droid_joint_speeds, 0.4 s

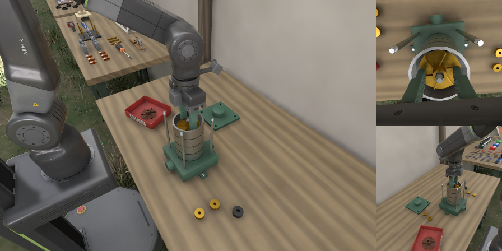R joints 17 23 100 0 57 -17, 422 -176 188, 0 0 -100, 1 -100 0, 42. Torso joints 433. Camera 206 -574 604, 34 63 -70, 86 -51 -4

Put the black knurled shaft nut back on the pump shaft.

[0.01, -0.06, -0.04, 0.00, 0.09, -0.01, 0.62, 0.000]
